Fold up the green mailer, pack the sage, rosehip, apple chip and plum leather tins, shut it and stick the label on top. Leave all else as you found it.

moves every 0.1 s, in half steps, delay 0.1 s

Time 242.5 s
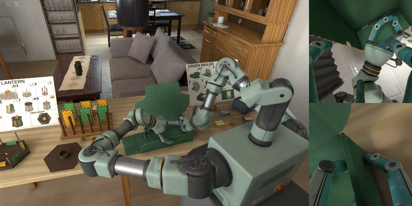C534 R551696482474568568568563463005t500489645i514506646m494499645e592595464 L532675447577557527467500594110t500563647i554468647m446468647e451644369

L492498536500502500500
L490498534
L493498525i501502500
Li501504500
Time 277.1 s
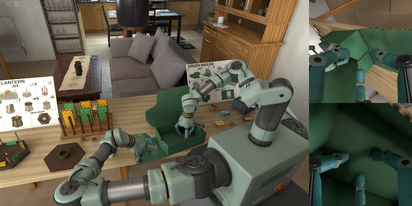C534 R551699461499600500410499457048t500468645i527515645m471516645e610604476 L502684421561566544447575461044t500530647i526485647m474485647e449638328

L460564435493458508500
L474574462495470504500
L485568483497482502500
L495546496498490501500
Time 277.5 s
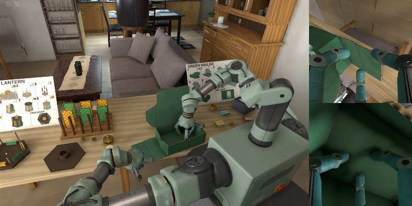C534 R551699461499600501410499457048t500468645i527515645m471516645e610604476 L493695409544570556456571445044t500530647i526485647m474485647e453634311

L500522503
L503504520
L505498541
L504498556
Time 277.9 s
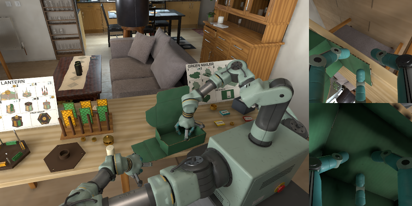C534 R551699461499600501410499457048t500468645i527515645m471516645e610604476 L492700410542571557457571443044t500530647i526485647m474485647e452636314

L504496559
L504496542
L504490522500502500500
L506462508500506500500
